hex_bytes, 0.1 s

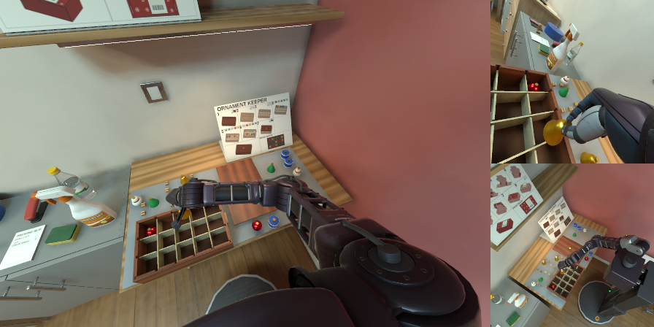R -234 553 254, -5 100 3, -87 -6 49, 1, tips 13 29 105, 13 49 106, 5 36 57, -9 34 51, -18 34 46. Base. Head -20 50. Camera 704, 0 77 64, 100 0 0

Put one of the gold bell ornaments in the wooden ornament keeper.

8CA8A7816800800800FFF800800800800800800800800800800800800800800800800800800800800
